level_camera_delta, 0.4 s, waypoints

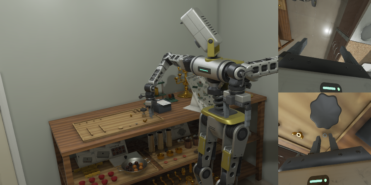R 29 737 1916, 0 100 0, 34 0 94, 27. L 378 475 1097, 0 100 0, 42 0 -91, 110. Base. Camera 774, -2 28 96, 100 9 0

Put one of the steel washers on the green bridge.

R500516500500500500500 L500500500 B500500500
